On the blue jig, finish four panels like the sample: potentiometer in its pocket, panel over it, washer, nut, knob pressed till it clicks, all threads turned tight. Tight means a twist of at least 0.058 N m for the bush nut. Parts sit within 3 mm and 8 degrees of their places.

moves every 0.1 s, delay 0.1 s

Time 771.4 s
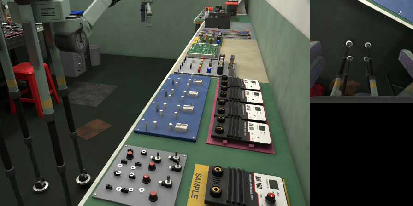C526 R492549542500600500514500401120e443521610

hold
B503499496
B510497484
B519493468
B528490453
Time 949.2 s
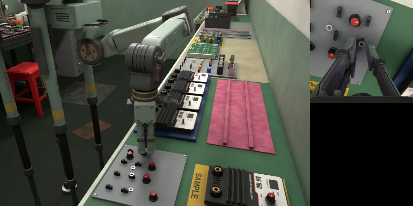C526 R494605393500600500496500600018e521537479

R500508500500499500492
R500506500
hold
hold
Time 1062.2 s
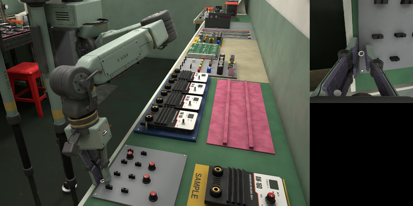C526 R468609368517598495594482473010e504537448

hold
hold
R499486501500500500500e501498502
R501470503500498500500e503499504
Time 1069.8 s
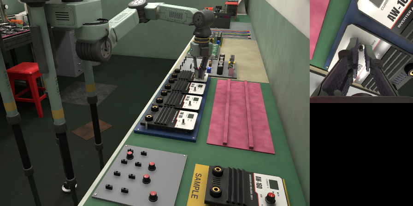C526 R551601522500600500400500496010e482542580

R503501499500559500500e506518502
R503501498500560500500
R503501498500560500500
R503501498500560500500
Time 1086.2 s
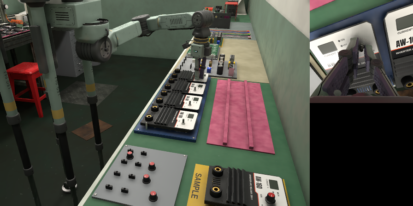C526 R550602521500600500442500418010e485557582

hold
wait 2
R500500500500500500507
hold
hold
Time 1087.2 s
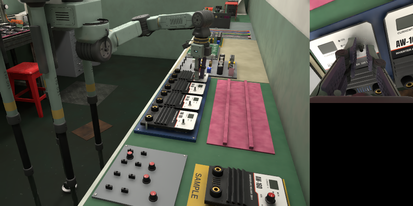C526 R550601521500600500457500410017e485556582

R500499497500447500500
R500499497500443500500
R500500497500442500500
R501500497500441500500
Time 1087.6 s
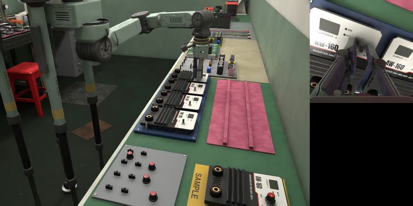C526 R550601520500600500527500404017e484552581

R502500498500443500500
R502500498499443500500
R502500498499442500500
R503500499500442500500
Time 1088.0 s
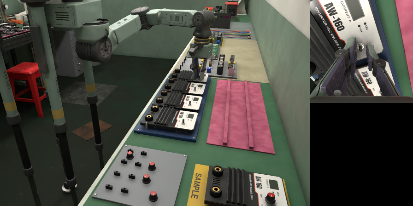C526 R550601519500600500589500455017e484547580

R503500499500442500500
R503500500500442500500
R503500501500442500500
R503499501500443500500
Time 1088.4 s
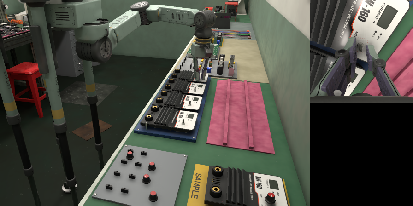C526 R552601519500600500593500537017e484541579

R502500502500442500500
R502502503500442500500
R502503503500443499500e499501501
R501501503500442500500
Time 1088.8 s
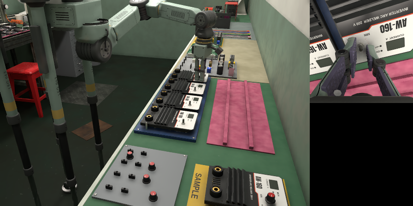C526 R553602520500600500535500594017e483536578

R500502503500442500500e498499501
R499502503500443500500e498505503
R498501502500458500500
R500502501500481500491
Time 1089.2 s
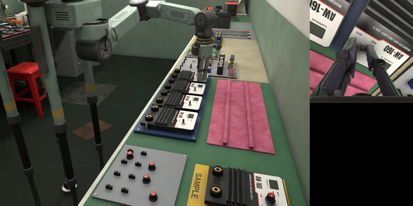C526 R552602521500600500462500592017e483537578

hold
hold
R500501500
hold
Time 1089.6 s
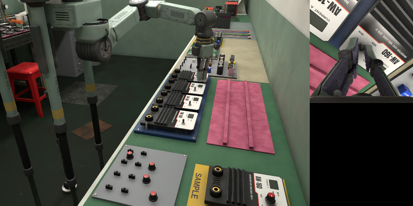C526 R552602521500600500458500591010e483537578

R500501500500501500497
hold
R500501499500513500500
R500501498500530500500
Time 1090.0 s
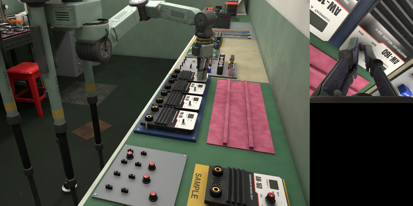C526 R552602521500600500463500593010e483537578

R500501498500541500500
R500501498500543500500
R500501498500543500500
R500501498500544500500
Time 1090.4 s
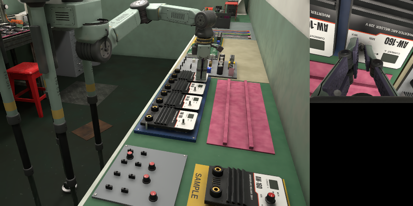C526 R552602520500600500521500598010e484541579

R499502498500543500500
R499502499500541500500
R499502499500533500500
R500502500500523500500
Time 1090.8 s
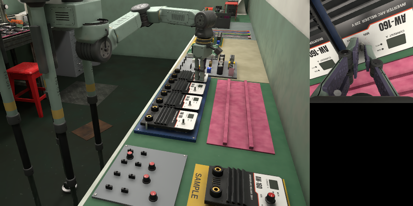C526 R552602519500600500569500572010e485545579

R500502500500516500500
R500502500500514500500
R500502500500513500500
R500501500500514500500
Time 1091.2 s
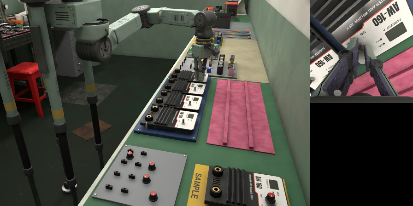C526 R552602519500600500583500556010e485546580

R500501500500521500500
R499502500500531499500
R499502500500538499500
R499502501500539500500
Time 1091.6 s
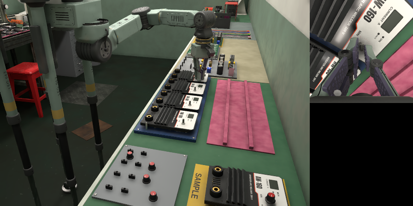C526 R551602518500600500598500520010e485549580

R499502501500540500500
R499502501500539499500
R500502501500532499500
R500502501500522500500
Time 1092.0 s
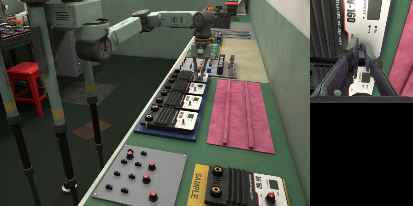C526 R550602518500600500595500469010e485552581

R501502501500516500500
R501502501500514500500
R501502501500513499500
R501502501501514499500
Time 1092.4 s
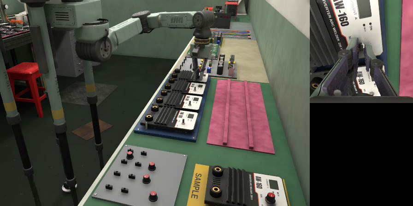C526 R550602519500600500586500450010e485553581

R501502501501521500500
R500502501500531500500
R500502502499531500500
R501502501500522499500
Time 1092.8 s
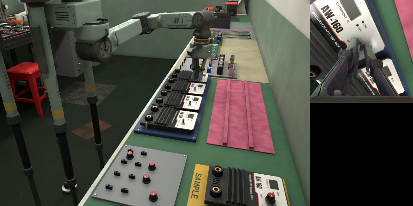C526 R549602519499600500563500423010e486554581

R501502501500516499500
R501502501500514499500
R501502501500514500500e500500500
R501502501500514500500e498492500
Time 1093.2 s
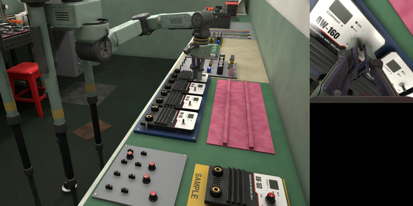C526 R549602519500600500546500411010e485555581

R501502501500514500500
R501502501500513500500
R502502501500514500500
R502502501500514499500
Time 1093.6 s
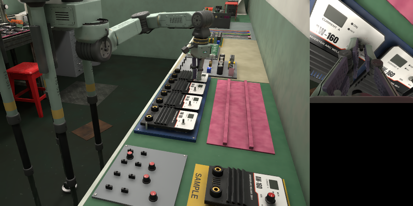C526 R549602520499600500529500404010e485553581

R502502501500514499500
R502502501500514500500
R502502501500521500500
R501502501500530499500
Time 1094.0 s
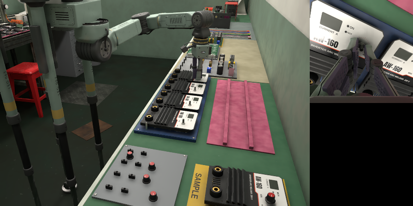C526 R549602520499600500506500400010e485554581

R501502501500526499500
R502502501500514500500
hold
hold
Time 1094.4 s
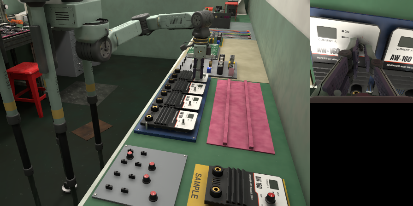C526 R549602520500600500484500401010e485556582

R500500500500500500500
hold
hold
hold
R501501500500500500508
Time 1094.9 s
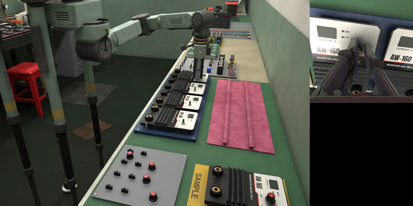C526 R549602520499600500484500401010e485555582

hold
hold
hold
R500499500
